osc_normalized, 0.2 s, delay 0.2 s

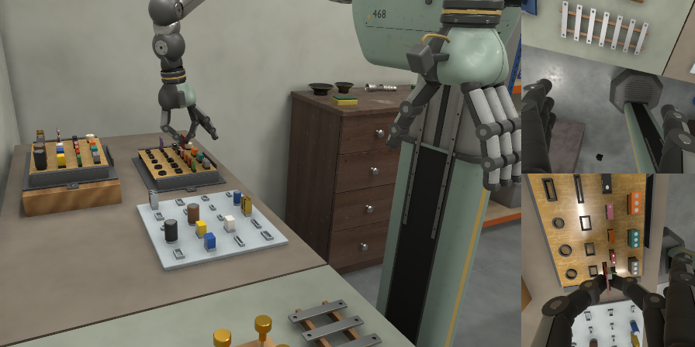R 436 -394 105, -11 2 -99, -98 15 11, 0, tips 0 -9 144, 23 83 143, 0 7 146, -23 78 145. L 399 312 273, 0 1 -100, 0 -100 -1, 126, tips 0 76 145, 23 -74 147, 0 -74 147, -23 -74 147. Base. Camera 860 598 433, -52 -77 -37, -84 55 3

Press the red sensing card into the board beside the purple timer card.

[0.020, -0.240, -0.058, 0.002, -0.006, 0.001, 0.99, 0.000, 0.000, 0.000, 0.000, 0.000, 0.000, 0.000, 0.000, 0.000, 0.000, 0.000, 0.000, 0.000, 0.000, 0.000, 0.000, 0.000, 0.000, -1.00, 0.000, 0.000, 0.000, 0.000, 0.000, 0.000, 0.000, 0.000, 0.000, 0.000, 0.000, 0.000, 0.000, 0.000, 0.000]
